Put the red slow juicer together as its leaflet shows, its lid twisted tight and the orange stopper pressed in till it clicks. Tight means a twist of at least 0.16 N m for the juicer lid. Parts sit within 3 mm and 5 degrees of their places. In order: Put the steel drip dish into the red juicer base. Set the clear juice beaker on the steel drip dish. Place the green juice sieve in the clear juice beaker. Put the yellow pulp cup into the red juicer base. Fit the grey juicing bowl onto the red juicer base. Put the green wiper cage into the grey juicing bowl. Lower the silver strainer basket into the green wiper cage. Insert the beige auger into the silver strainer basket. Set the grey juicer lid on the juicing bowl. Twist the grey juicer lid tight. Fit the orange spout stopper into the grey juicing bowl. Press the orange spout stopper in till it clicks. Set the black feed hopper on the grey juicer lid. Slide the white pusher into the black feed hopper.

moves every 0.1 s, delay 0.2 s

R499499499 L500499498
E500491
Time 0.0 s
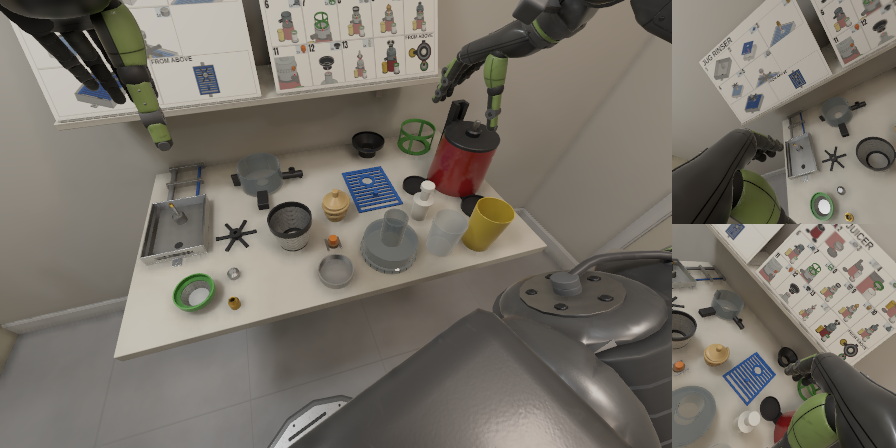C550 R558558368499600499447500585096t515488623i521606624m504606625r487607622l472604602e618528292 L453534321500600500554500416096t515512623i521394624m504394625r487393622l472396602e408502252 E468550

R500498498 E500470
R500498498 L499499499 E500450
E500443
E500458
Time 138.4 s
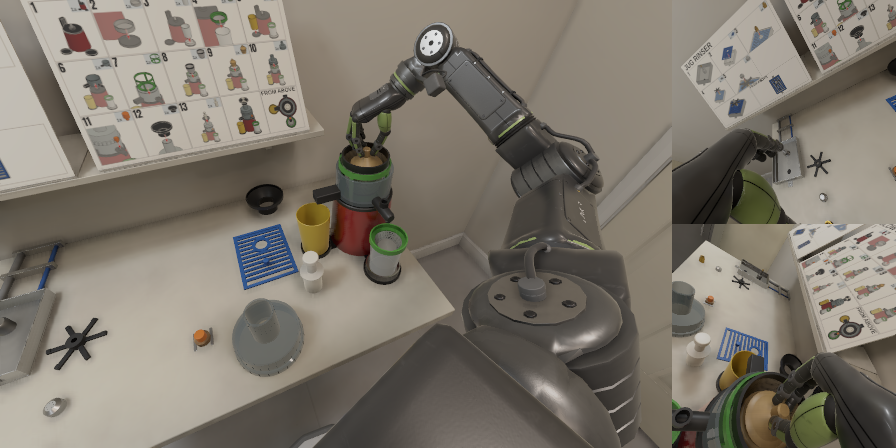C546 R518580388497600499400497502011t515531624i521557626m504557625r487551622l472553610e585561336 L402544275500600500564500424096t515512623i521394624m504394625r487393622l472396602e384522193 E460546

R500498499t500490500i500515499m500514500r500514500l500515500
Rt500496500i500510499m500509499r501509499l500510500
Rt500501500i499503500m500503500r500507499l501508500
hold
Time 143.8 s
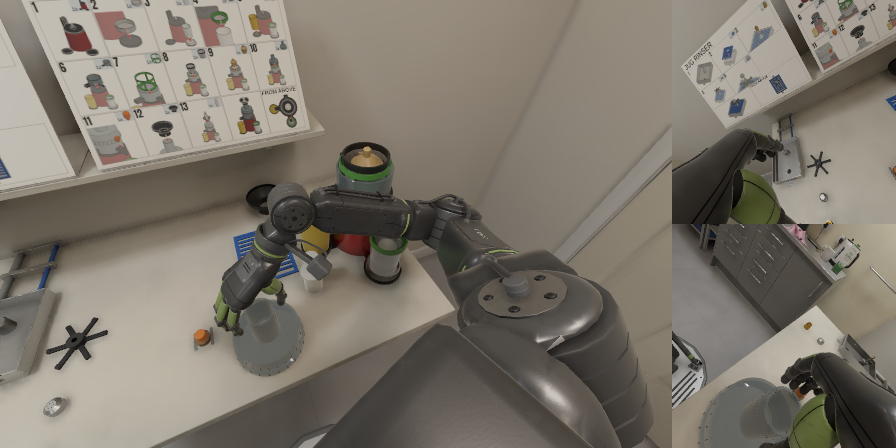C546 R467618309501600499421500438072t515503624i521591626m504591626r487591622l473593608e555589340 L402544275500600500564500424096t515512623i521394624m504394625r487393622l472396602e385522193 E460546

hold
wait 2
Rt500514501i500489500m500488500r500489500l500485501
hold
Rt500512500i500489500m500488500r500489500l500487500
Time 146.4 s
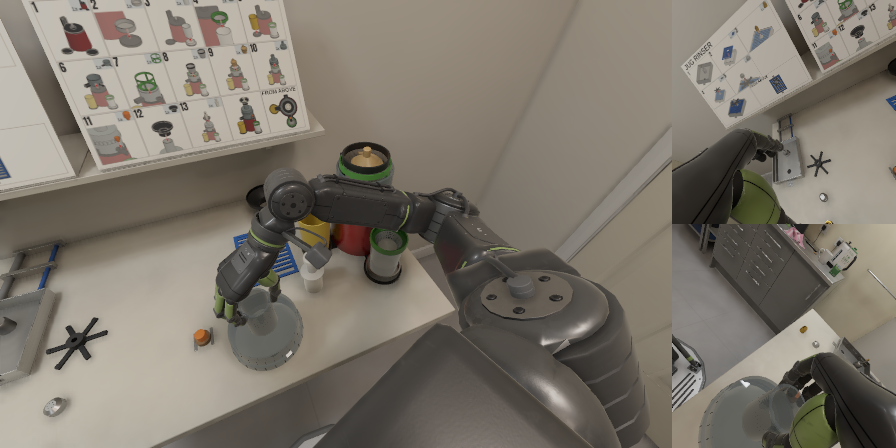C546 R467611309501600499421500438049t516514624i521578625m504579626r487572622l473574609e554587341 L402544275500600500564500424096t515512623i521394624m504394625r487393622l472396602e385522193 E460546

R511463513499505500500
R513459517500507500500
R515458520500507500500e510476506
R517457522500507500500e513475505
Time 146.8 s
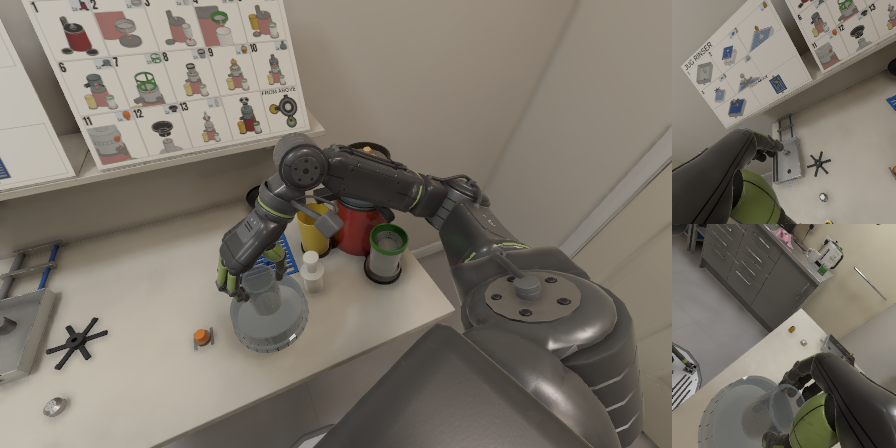C546 R471598315500600498417499444049t516514624i521578625m504579626r487572622l473574609e556581343 L402544275500600500564500424096t515512623i521394624m504394625r487393622l472396602e385522193 E460546

R518459525500508500500e513478503
R519461527500508499500t500517497e512480503
R520463528500507499500e510481502
R520465529500507499500e508483501
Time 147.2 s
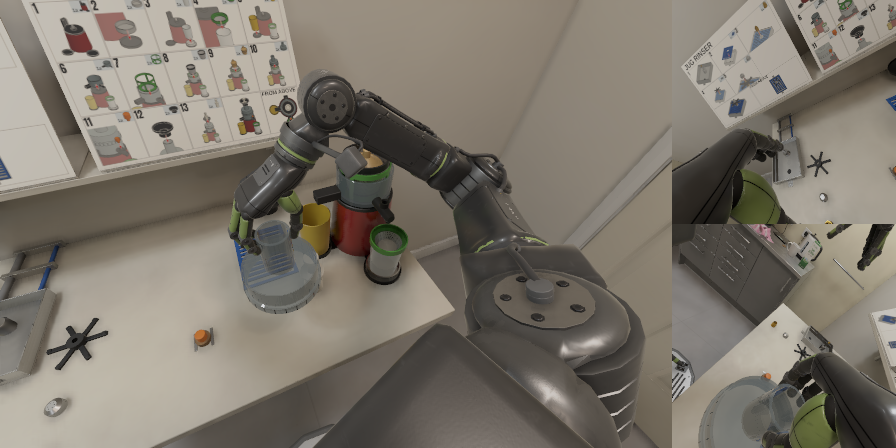C546 R477582324499600499412498453049t516514624i521578625m504579626r487572622l473574609e562571345 L402544275500600500564500424096t515512623i521394624m504394625r487393622l472396602e385522193 E460546

R520465531500507500500e509482500
R521467531501507500500e507484500
R522467531501507499500
R522468532500507499500
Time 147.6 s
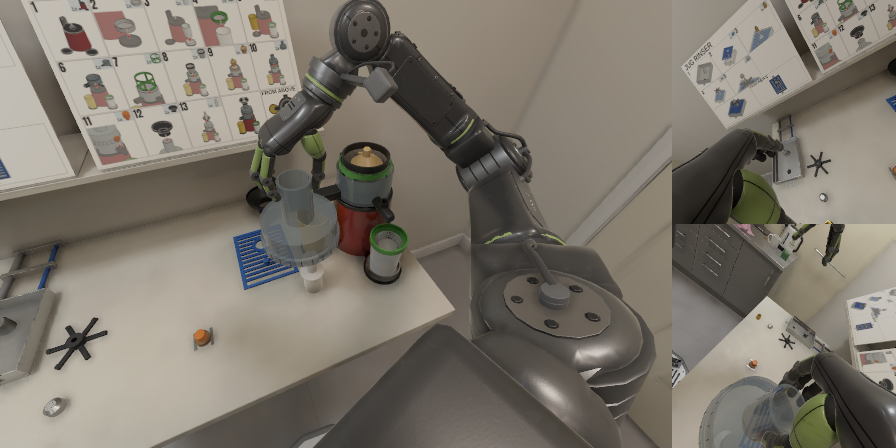C546 R486565340499600498407499464049t515514624i521578625m504579626r487571622l473574609e566563345 L402544275500600500564500424096t515512623i521394624m504394625r487393622l472396602e385522193 E460546

R521469532500507499500
R522471533501507499500e503483500
R523474535501508499500e506479499
R525479537500508499500e508479497 Le500498500
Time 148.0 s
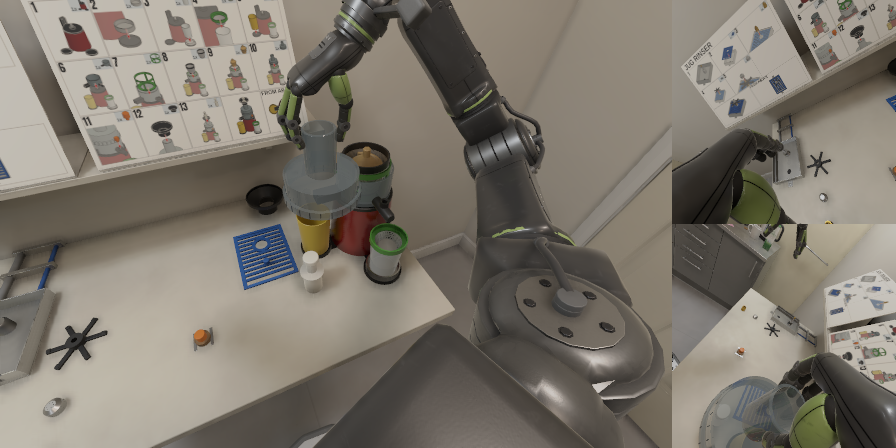C546 R496551355500600498403500474049t515514624i521578625m504579626r487571622l473574609e567556346 L402544275500600500564500424096t515512623i521394624m504394625r487393622l472396602e385522192 E460546

R526484537500508500500e504485498
R528491539501508500500e503490498
R527498538501508500500
R523502533501507500500
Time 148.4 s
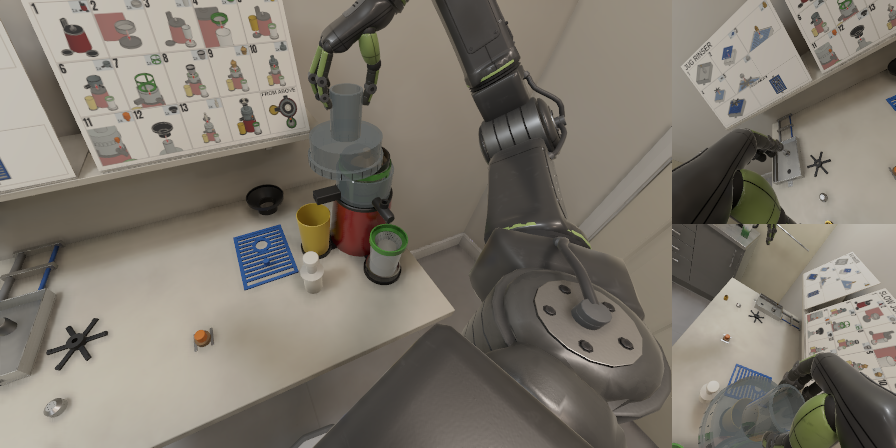C546 R507544372500600498401500486049t515514624i521578625m504579626r487571622l473574609e570548345 L402544274500600500564500424096t515512623i521394624m504394625r487393622l472396602e385522192 E460546

R519505526501506500500
R513505518501504500500
R509504511501503500500
R504501504
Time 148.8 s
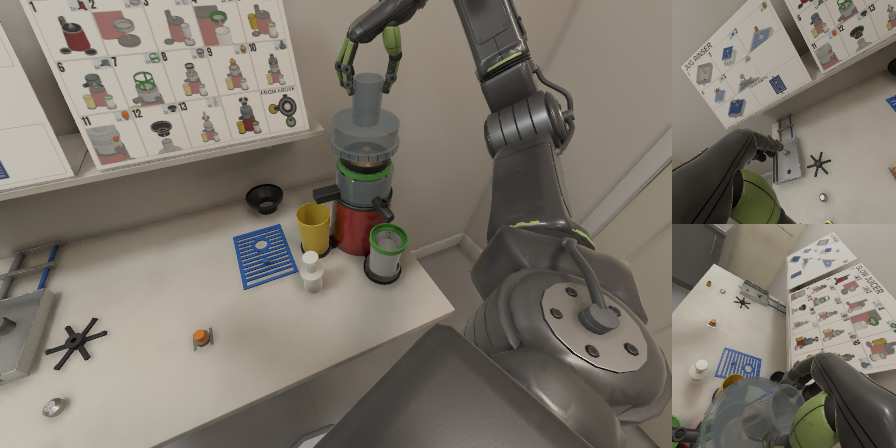C546 R516545385500600498400500496049t515514624i521578625m504579626r487571622l473574609e571546344 L402543274500600500564500424096t515512623i521394624m504394625r487393622l472396602e385522192 E460546

R501499500
hold
hold
hold
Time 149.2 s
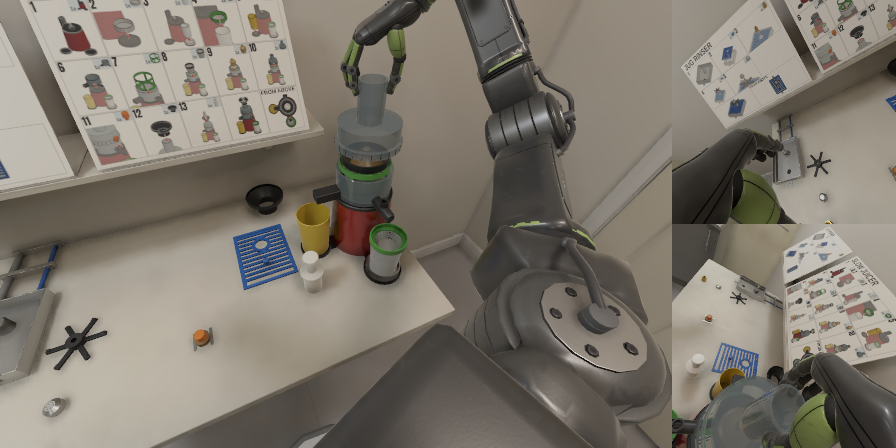C546 R519547389500600499400500498049t515514624i521578625m504579626r487571622l473574609e571546344 L402543274500600500564500424096t515512623i521394624m504394625r487393622l472396602e385522192 E460546

hold
R499497497
hold
hold
R499498498
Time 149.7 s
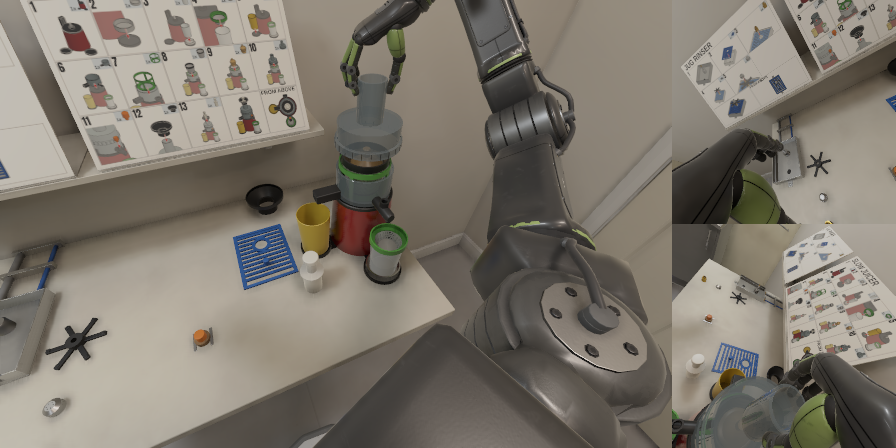C546 R518547389500600499400500498049t515514624i521578625m504579626r487571622l473574609e571546344 L402543274500600500564500424096t515512623i521394624m504394625r487393622l472396602e385522192 E460546

hold
hold
R500500498
R499503497
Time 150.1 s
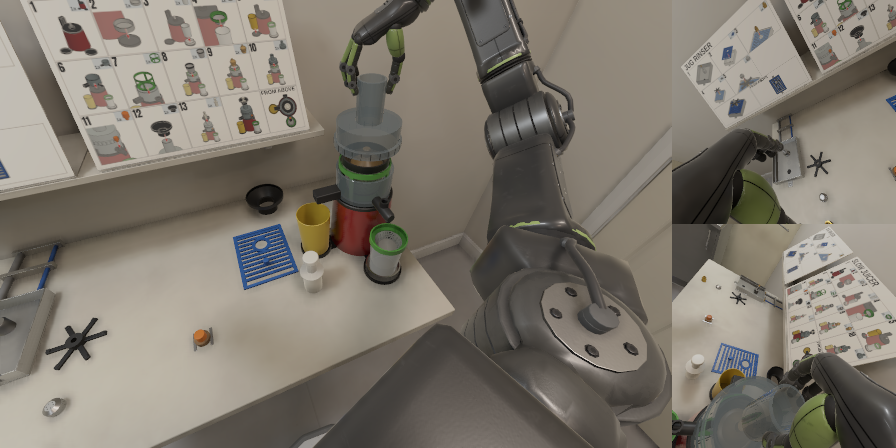C546 R518546389500600499400500498049t515514624i521578625m504579626r487571622l473574609e571546344 L402543274500600500564500424096t515512623i521394624m504394625r487393622l472396602e385522192 E460546

R499507497
R499512498
R500518498
R500523498
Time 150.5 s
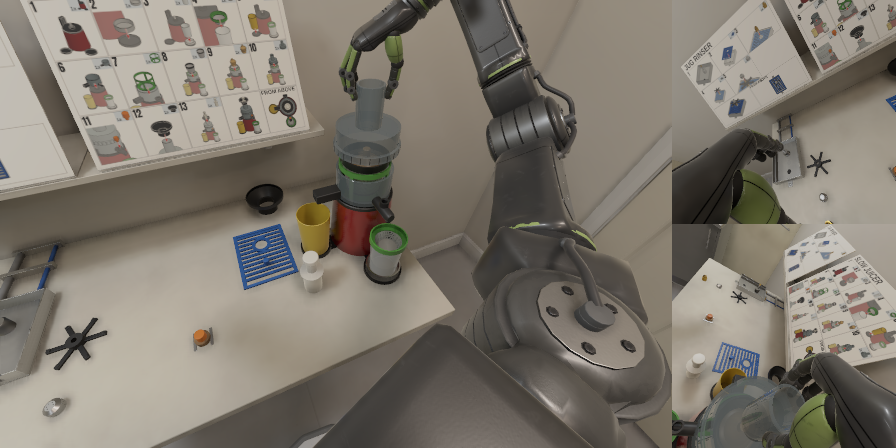C546 R518549388500600499400500498049t515514624i521578625m504579626r487571622l473574609e572547344 L402543274500600500564500424096t515512623i521394624m504394625r487393622l472396602e385522192 E460546

R500522498
R500516499
R500511498
R500506498
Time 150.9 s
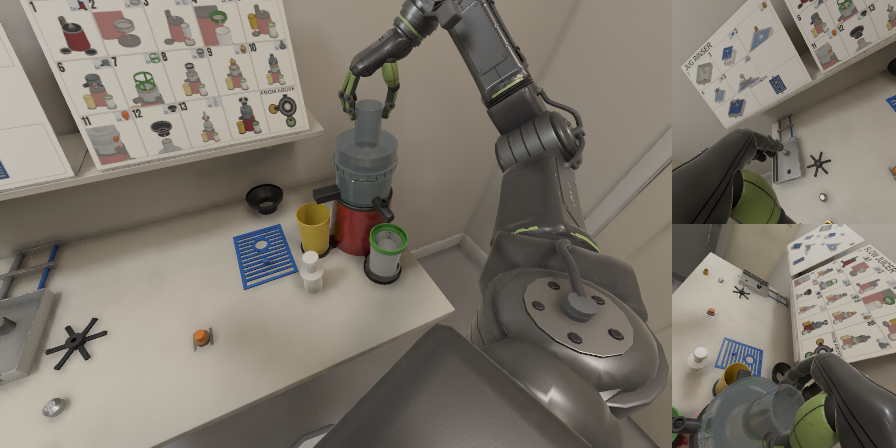C546 R518560388500600499400500498049t515514624i521578625m504579626r487571622l473574609e577552342 L402543274500600500564500424096t515512623i521394624m504394625r487393622l472396602e384522192 E460546

R500503498
R500502498
hold
hold
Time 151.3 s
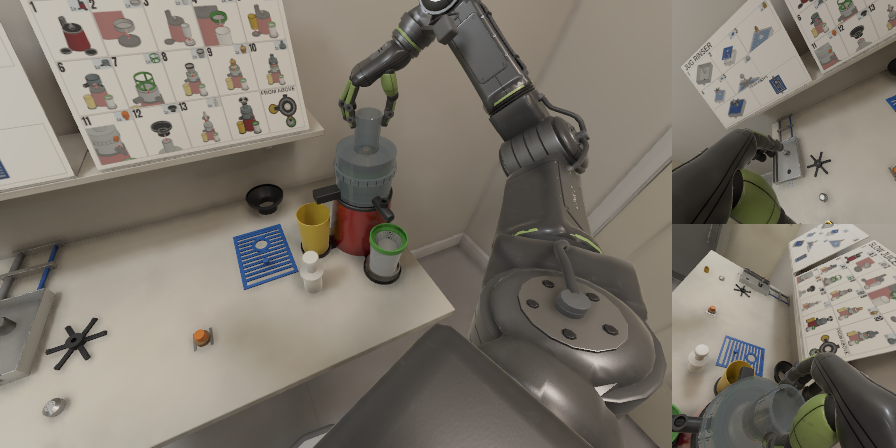C546 R518563388500600499400500498049t515514624i521577625m504578626r487571622l473574609e579553341 L402543274500600500564500424096t515512623i521394624m504394625r487393622l472396602e385522192 E460546

hold
R499500499500511500500
R498500499500524500500
R499500499500535500500
R498500499500543500500
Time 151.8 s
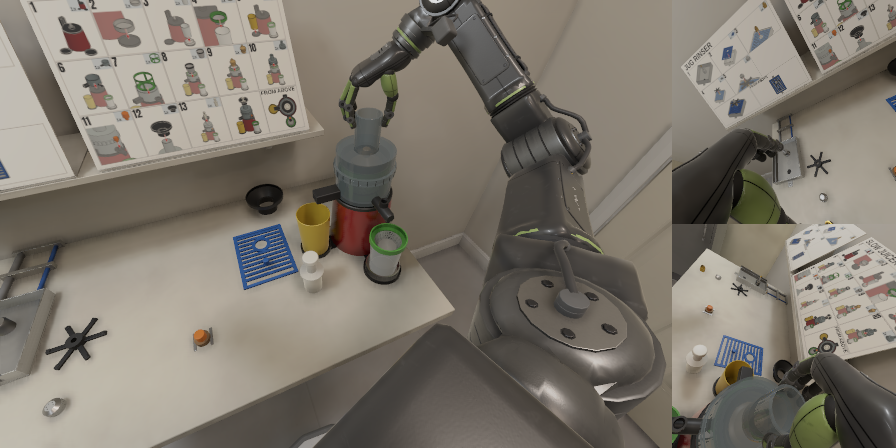C546 R518563388500600499400500501049t514513624i521577625m504578626r487571622l473574609e580553340 L402543275500600500564500424096t515512623i521394624m504394625r487393622l472396602e384522192 E460546

R498500499500547500500t502519498m501494498
R498500499500547500500
R498500500500547500500
R498500500500548500500e489498509
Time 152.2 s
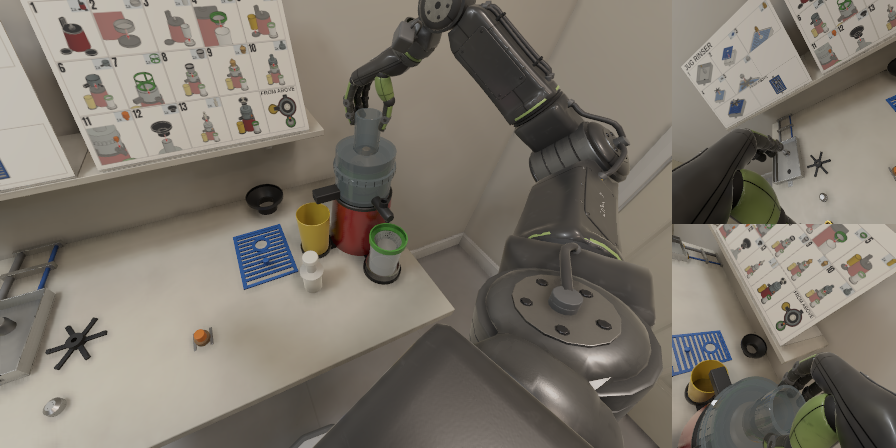C546 R517563389500600499421500562049t513513624i521577625m504578626r487571622l472574609e588552335 L402543275500600500564500424096t515512623i521394624m504394625r487393622l472396602e384522193 E460546

R499500500500546500500t504518498i499491498
R499500500500540500500
R499499499500524500500
R498499499500508500500t504519498
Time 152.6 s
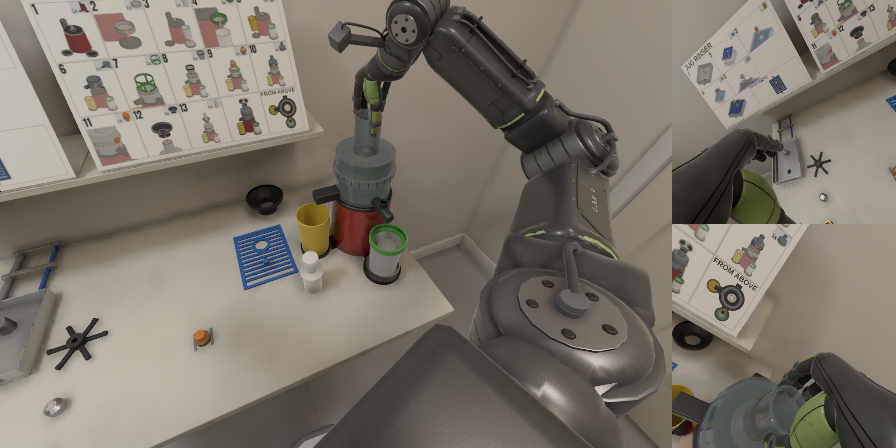C546 R517564389499600499480501598049t513513624i521577625m505578625r487571622l472574609e584552338 L402544275500600500564500424096t515512623i521394624m504394625r487393622l472396602e384522193 E460546

hold
hold
R500498499500500500500
hold
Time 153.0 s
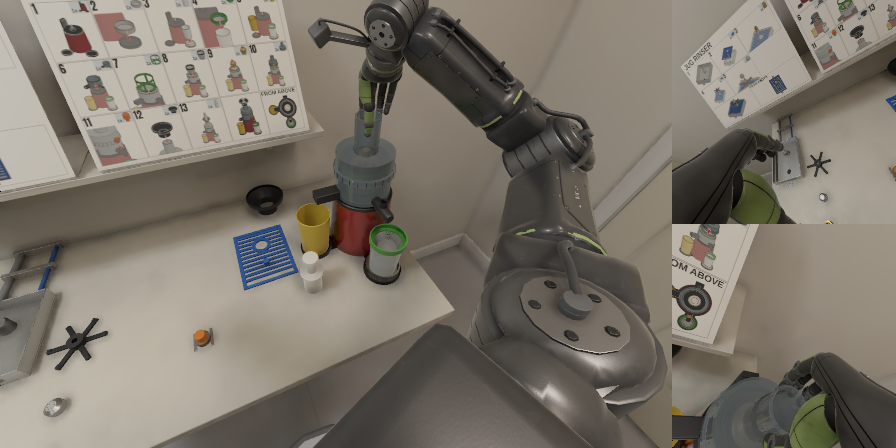C546 R517564389499600499502501600049t514514624i520577625m505578625r487571622l473574609e580553340 L402544275500600500564500424096t515512623i521394624m504394625r487393622l472396602e384522193 E460546

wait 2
R499499498t504516498i500492499m500494499
Rt501507500i500497500m500498500
Rt500499500i500501500m500501500r500501500l500501500
Rt500497500i500503500m500503500r500503500l500503500
Rt500495500i500505500m500505500r500505500l500505500
Rt501488500i500512500m500512500r500519500l500518499
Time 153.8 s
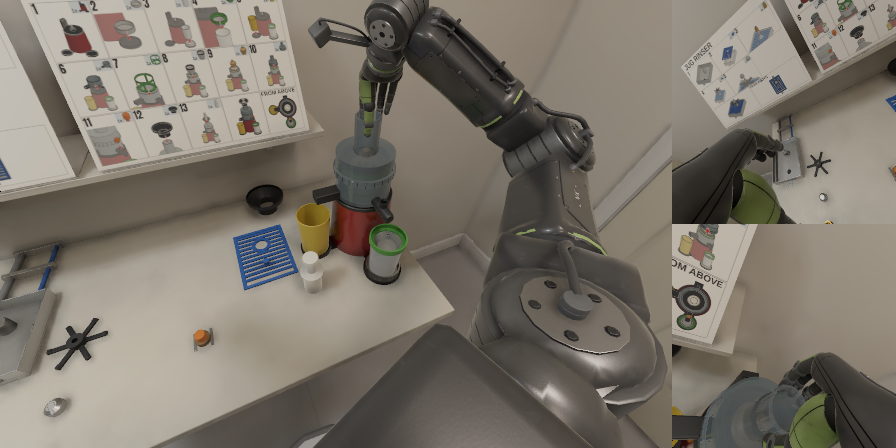C546 R517564389499600499502501600050t514513625i521578625m504579626r487571622l472574609e580553340 L402544275500600500564500424096t515512623i521394624m504394625r487393622l472396602e384522193 E460546

Rt501491500m500510500r500515500l500516499
Rt501495500r500513499l500510499
R501498499500499500500l500502499
R500499498500485499500
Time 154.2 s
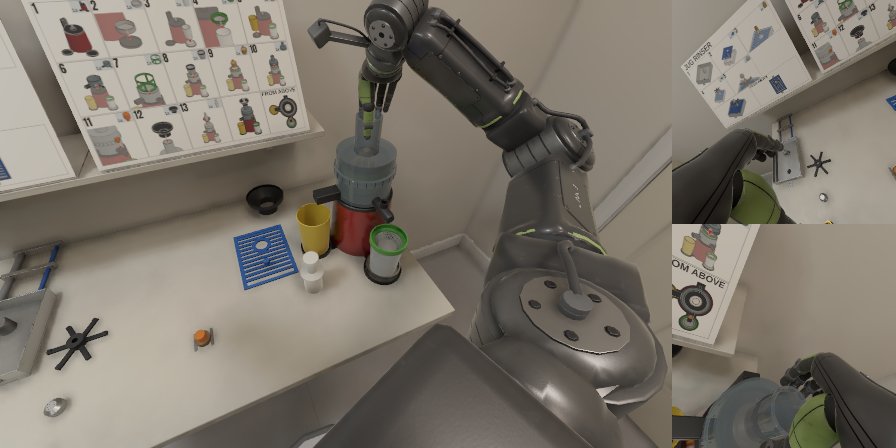C546 R517564389499600499502501600067t514505625i521586625m504587626r487583623l472587609e580553340 L402544275500600500564500424096t515512623i521394624m504394625r487393622l472396602e385522192 E460546

R499500498500469499500
R500500497500461500500
R501499497500458501500
R501498497500458501500
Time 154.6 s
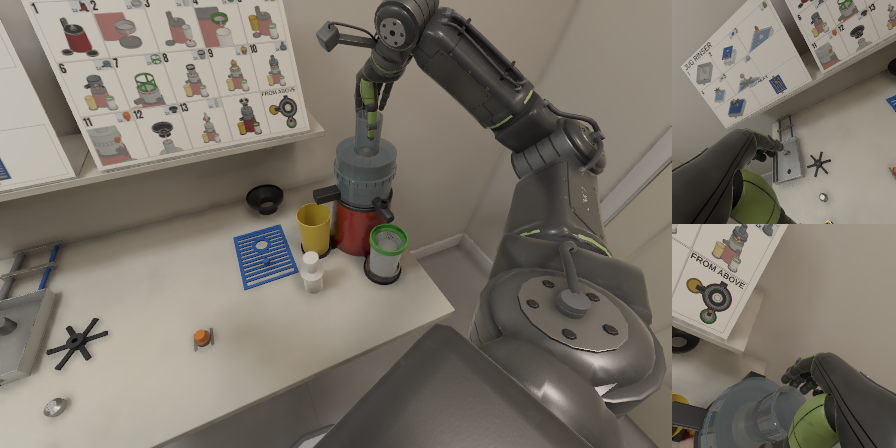C546 R517564389500600499485501599073t515502625i521591625m504591626r487591621l473590609e584553338 L402544275500600500564500424096t515512623i521394624m504394625r487393622l472396602e385522192 E460546

R501498498500458500500
R501499498500458500500
R501499498500459501500
R501498498501459501500
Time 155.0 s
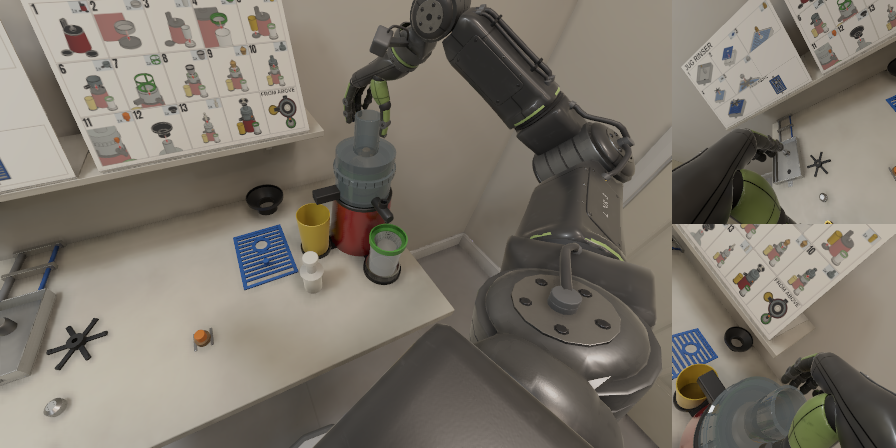C546 R517564388500600499425501566073t515502625i521591625m504591626r487591621l473589609e588553335 L402544275500600500564500424096t515512623i521394624m504394625r487393622l472396602e384522193 E460546

R501498498501459500500
R501498499500458500500e470499517
R501499499500460500500
R501498498501473500500
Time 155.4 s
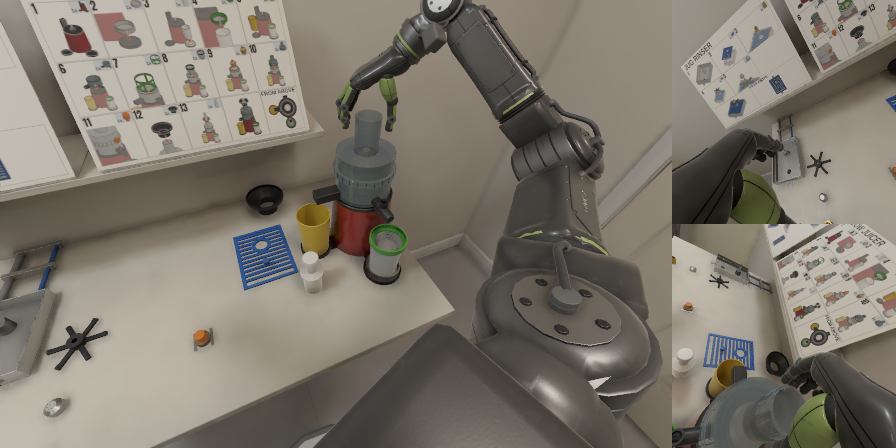C546 R518564388500600499400500509073t515502625i521591625m504591626r487591621l473589609e581554339 L402544275500600500564500424096t515512623i521394624m504394625r487393622l472396602e384522192 E460546

R500498498501489500500
hold
hold
hold
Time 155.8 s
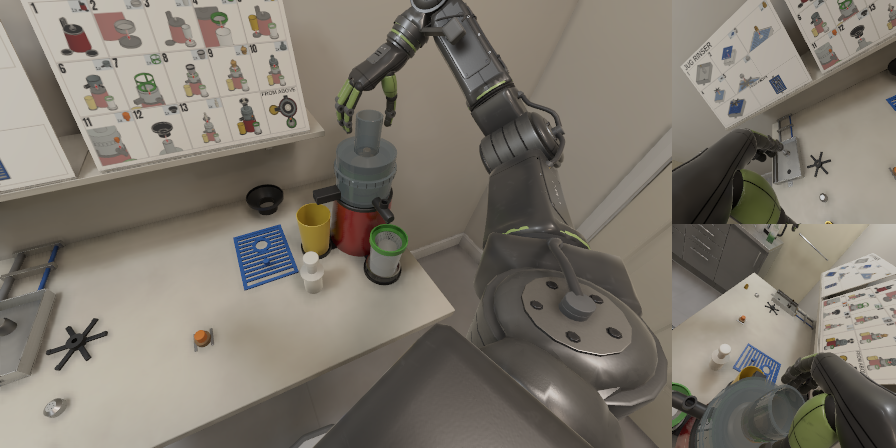C546 R518564388499600499405499468073t515502625i521591625m504591626r487591621l473589609e572553344 L402544274500600500564500424096t515512623i521394624m504394625r487393622l472396602e385522192 E460546

hold
hold
R500499500
hold
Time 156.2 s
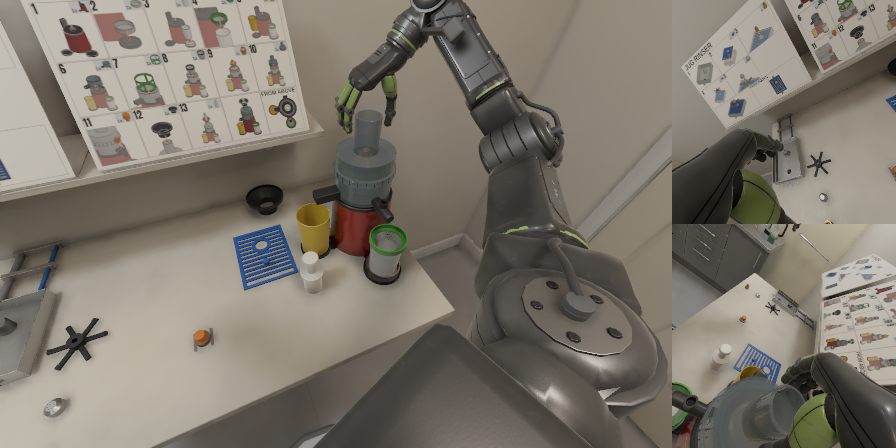C546 R518564388499600499405499468073t515502625i521591625m504591626r487591621l473589609e572553344 L402544274500600500564500424096t515512623i521394624m504394625r487393622l472396602e384522192 E460546

hold
R500499498t500502500i500496500m500497500r500496500l500499500
Rt500510500i500487500m500488500r500487500l500490500
hold
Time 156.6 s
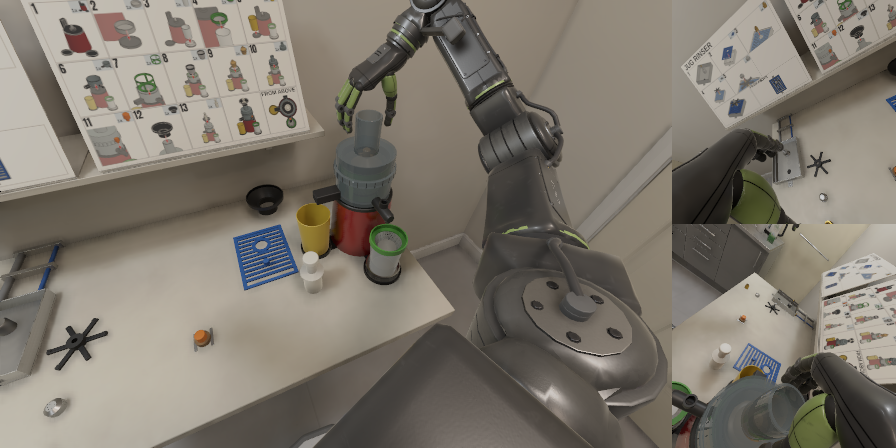C546 R518564388499600499405499469073t515502625i521591625m504591626r487591621l473589609e572553344 L402544274500600500564500424096t515512623i521394624m504394625r487393622l472396602e384522192 E460546

Rt500510499i500488500m500488499r500488500
Rt500509499i500488500m500487499r500488500l499492499
Rt500499500i500499500m500499500r500495500l499497500
Rt500506500i500497500
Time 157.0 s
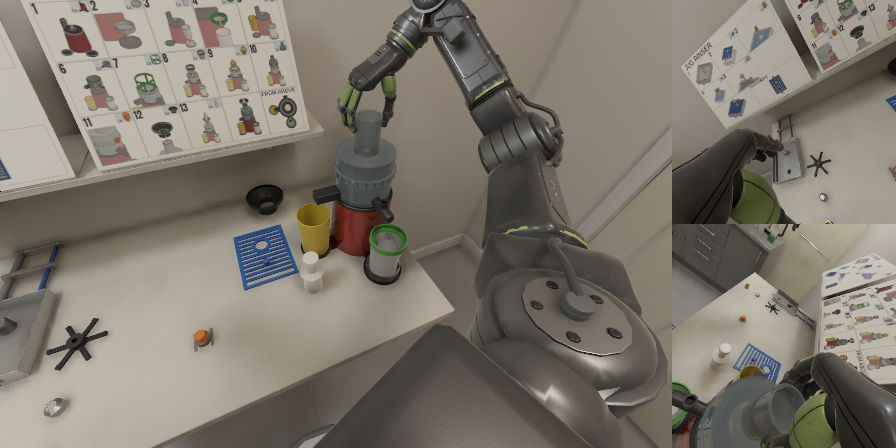C546 R518564388499600499405499469051t515512624i521579625m504578625r487577621l473579609e572553344 L402544274500600500564500424096t515512623i521394624m504394625r487393622l472396602e385522192 E460546

Rt501515499i500496499m500501499
Rt501518498i500493499m500497499
Ri500492499
Rt501518497i500488498m500492499r500497500l500497500
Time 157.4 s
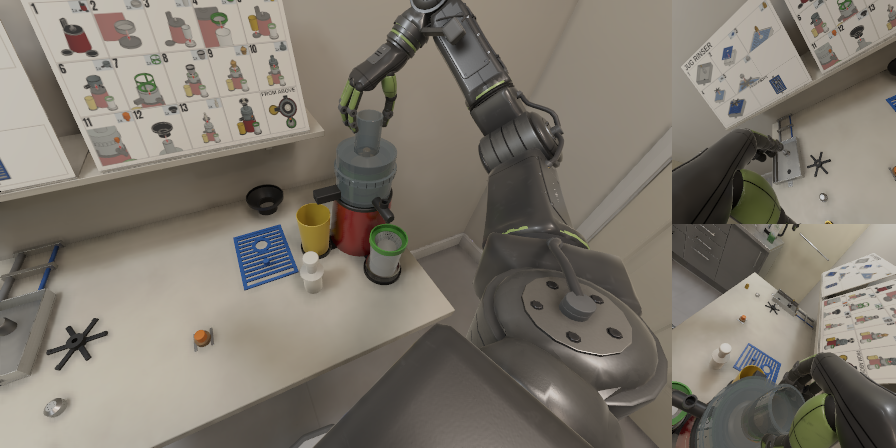C546 R518564388499600499405499469050t515513625i521578626m504578625r487573621l472576609e572553344 L402544274500600500564500424096t515512623i521394624m504394625r487393622l472396602e384522192 E460546

hold
hold
Rm500494499
hold
R500498498
R500498497
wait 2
R499498498500511500500
R499498498500524499500
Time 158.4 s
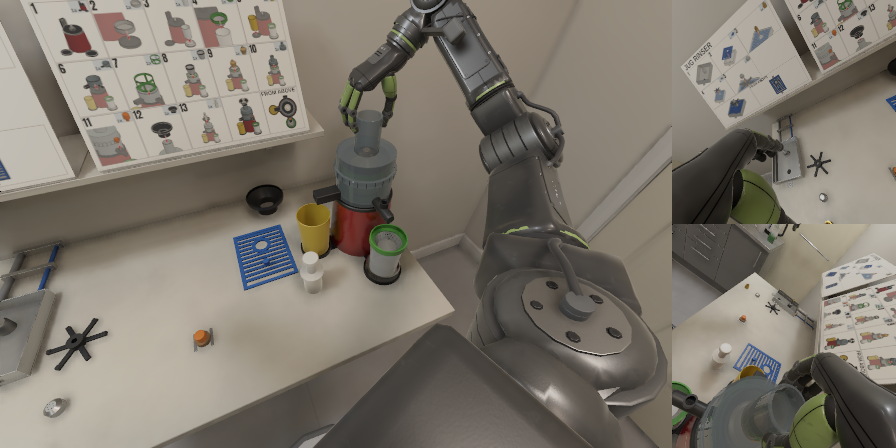C546 R518564388499600499405499469049t515513624i521577625m504577625r487571621l472573609e572553344 L402544274500600500564500424096t515512623i521394624m504394625r487393622l472396602e384522192 E460546

R499499498500535499500
R499499498500543500500
R499499498500547500500
R498499498500547500500
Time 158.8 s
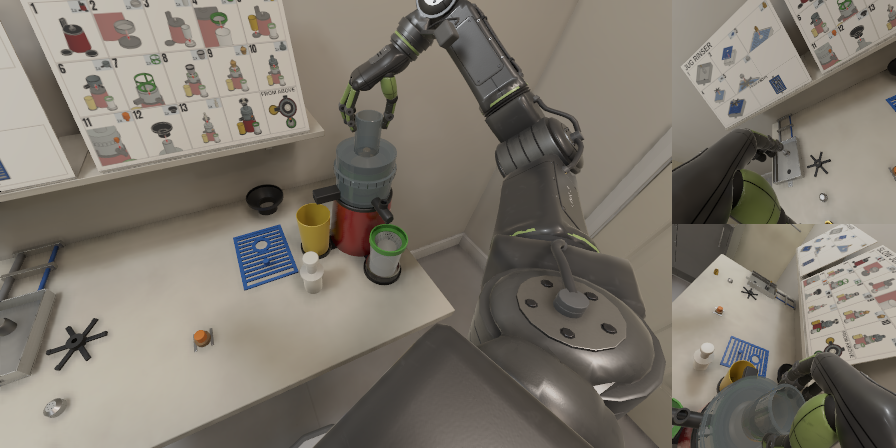C546 R518564388500600499400500500049t515513624i522577625m504577625r487571621l472573609e580554340 L402544274500600500564500424096t515512623i521394624m504394625r487393622l472396602e384522192 E460546

R498499499500543500500t504518498i499489499
R498499499500538500500
R498499499500530500500
R499499499500522500500
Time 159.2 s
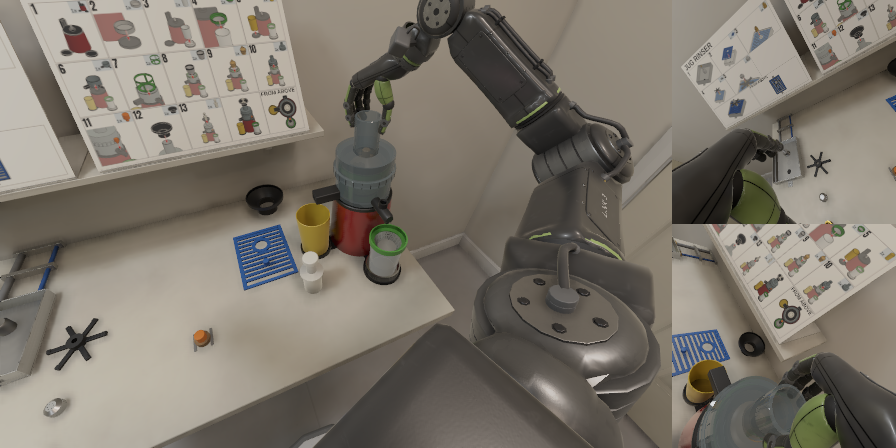C546 R517565389500600499422501563049t514513624i521577625m504577625r487571621l472573609e589553334 L402544274500600500564500424096t515512623i521394624m504394625r487393622l472396602e384522192 E460546

R499499499500516500500
R499499498500513500500
R499499499500512499500t507519498
R499499499499512499500
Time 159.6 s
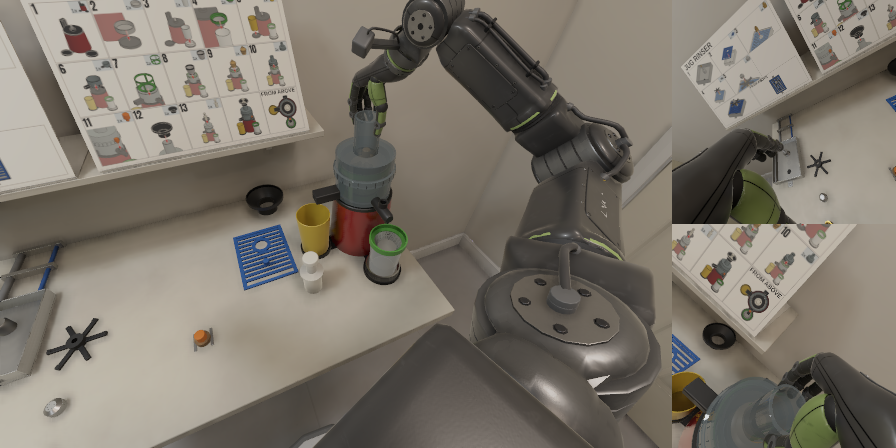C546 R517565389499600499450500586049t513513624i521577626m504577626r487571621l472573609e588553335 L402544275500600500564500424096t515512623i521394624m504394625r487393622l472396602e384522192 E460546

R499499499499509500500
R499499498500506500500t509519498i498490498
R500499498500505499500
R500499498500505499500e499497502
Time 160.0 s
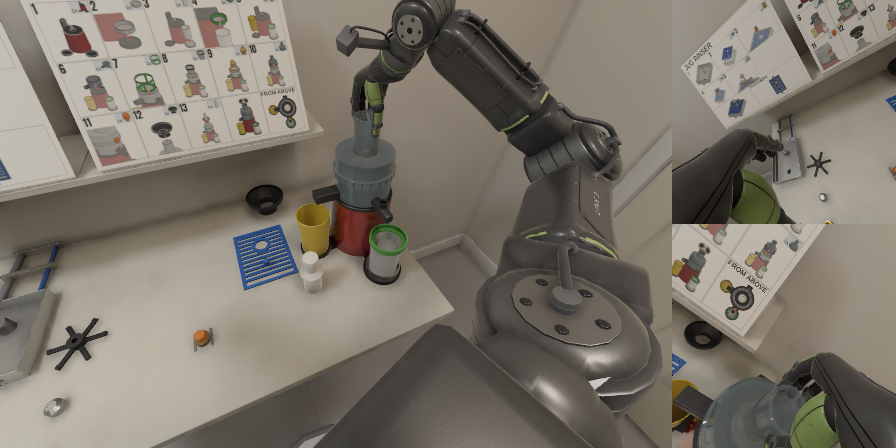C546 R517565389499600499464501593049t512513624i521576626m504577626r487571621l472573609e586553336 L402544275500600500564500424096t515512623i521394624m504394625r487393622l472396602e384522192 E460546

R499499498500504500500t510519497i499489498
R499498498500504500500
R499499499499505500500
R499499499500505500500
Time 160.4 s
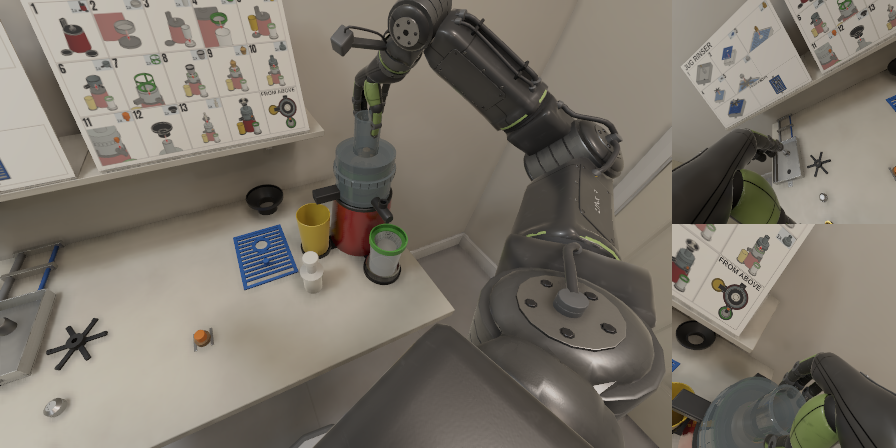C546 R517565389499600499469500595049t512513624i520577625m504577626r487571621l472573609e586552336 L402544275500600500564500424096t515512623i521394624m504394625r487393622l472396602e384522192 E460546

R499498498500505500500
R499499498500505500500t510519497
R499499498500505499500
R500498498500499500500
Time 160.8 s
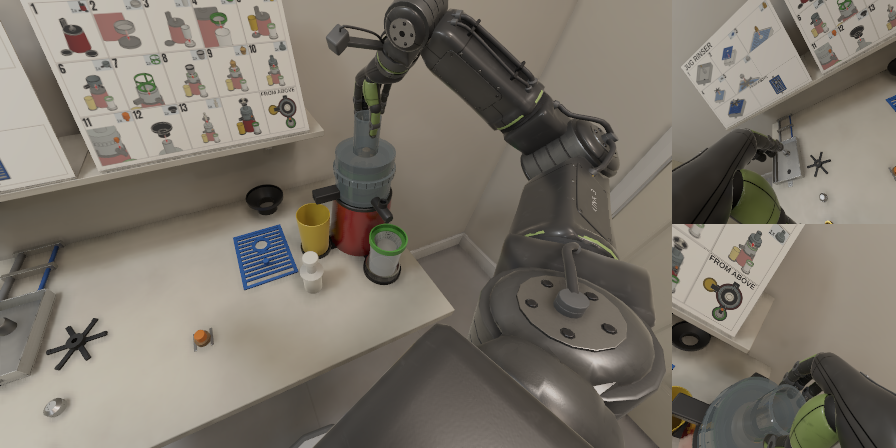C546 R517565389499600499475501597049t513513624i521577625m504577626r487571621l472573609e585552337 L402544275500600500564500424096t515512623i521394624m504394625r487393622l472396602e384522192 E460546

Rt512519497
hold
hold
hold
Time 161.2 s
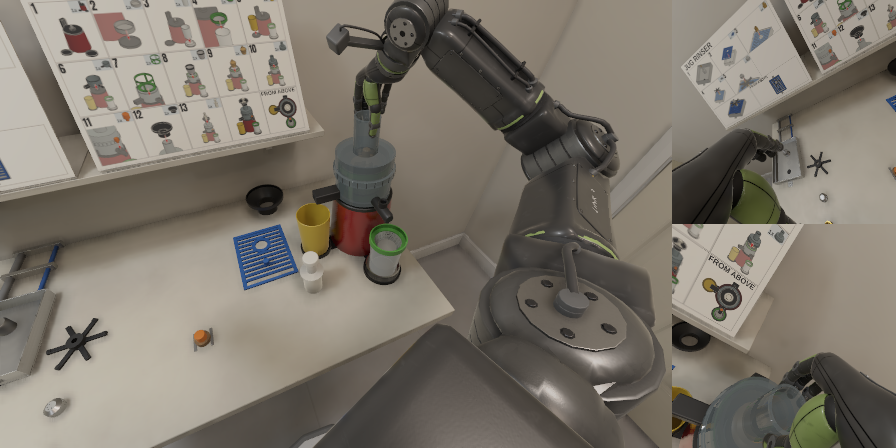C546 R517565389499600499475500597049t514513624i521577625m504577626r487571621l472573609e585552337 L402544275500600500564500424096t515512623i521394624m504394625r487393622l472396602e384522192 E460546

Rt506512499i499493499m500496499
Rt501502500i500499500m500499500
Rt500498500i500502500m500502500r500502500l500502500
Rt501496500i500504500m500504500r500504500l500504500
Rt501493500i500508500m500509500r500512500l500512500
Rt501491500i500510500m500512500r500515500l500517499
Rt501495500m500508500r500514500
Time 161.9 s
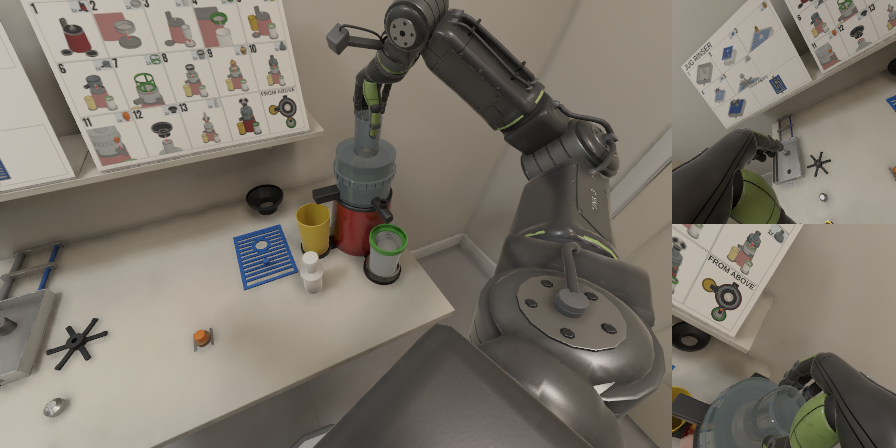C546 R517565389499600499475500597054t514510624i521579625m504579626r487572621l472574609e585552337 L402544275500600500564500424096t515512623i521394624m504394625r487393622l472396602e384522192 E460546

Rt501499500
R500497499i500501500l501501500
R500492498t500501500
R500487498
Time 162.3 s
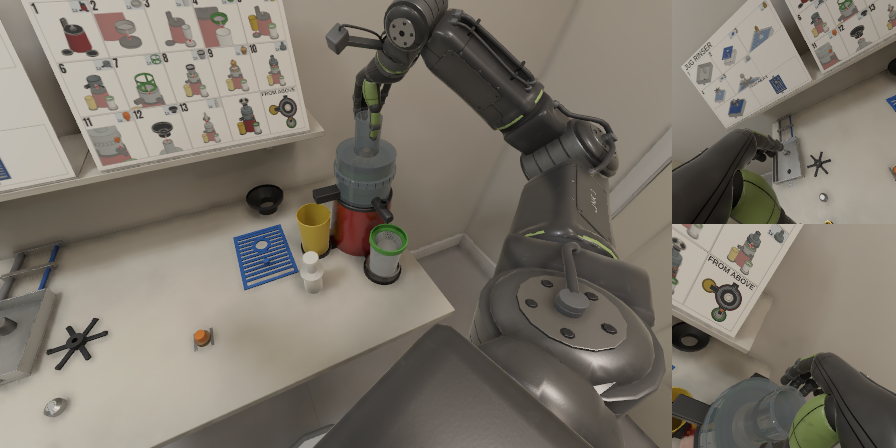C546 R517565389499600499475500597070t515503624i521589626m504589626r487588622l472591608e585552337 L402544275500600500564500424096t515512623i521394624m504394625r487393622l472396602e384522192 E460546

R500483498
R500481499
R500482499
R500486498
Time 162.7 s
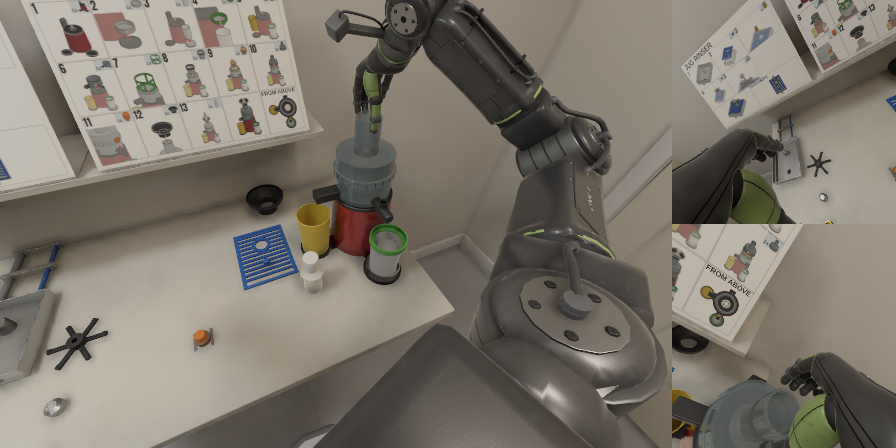C546 R517561389499600499475500597070t515504624i521589626m504589626r487589622l473591609e583552338 L402544275500600500564500424096t515512623i521394624m504394625r487393622l472396602e384522192 E460546

R500493498
R500497499
hold
hold
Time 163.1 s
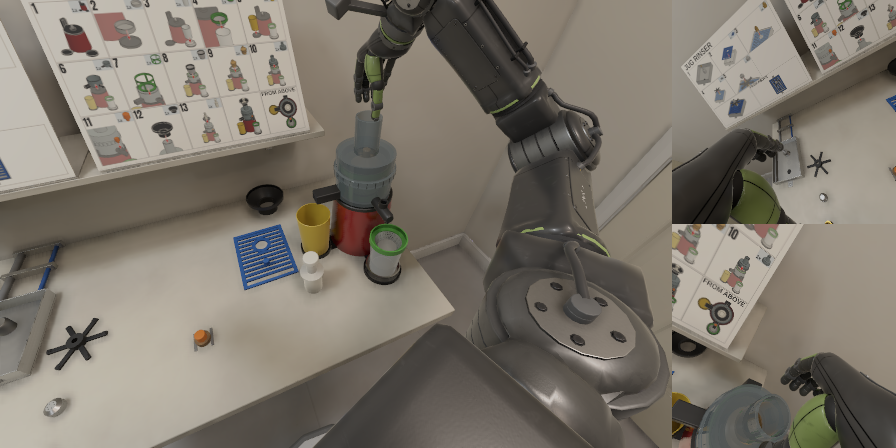C546 R517555389499600499475500597070t515504624i521589626m504589626r487589622l473591609e581551340 L402544275500600500564500424096t515512623i521394624m504394625r487393622l472396602e385522192 E460546

R490499495500498500500t500510500i500491500m500491500r500490500l500491500
R479500492501495500500t500513500i500489500m500488500r500488500l500488500
R468504487502493500500t500512500i500489500m500488500r500488500l500489500
R461509483501492500500t500501500i500499500m500499499r500496500l500497500
